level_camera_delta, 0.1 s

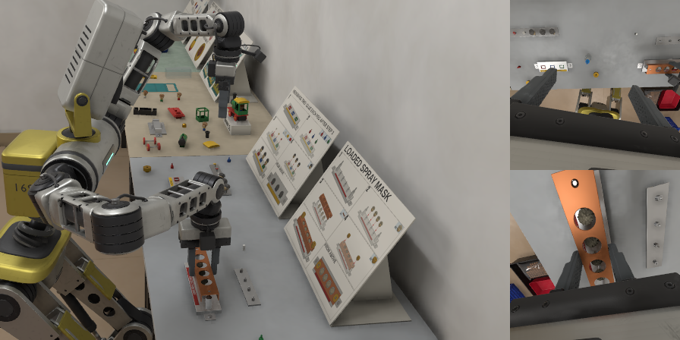R -59 811 1217, 0 100 0, 97 0 24, 40. L -40 526 1547, 0 100 0, -2 0 -100, 110. Base. Camera 864, 3 41 91, 100 -7 0

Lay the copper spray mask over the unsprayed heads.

R500511500500500500490 L500500500
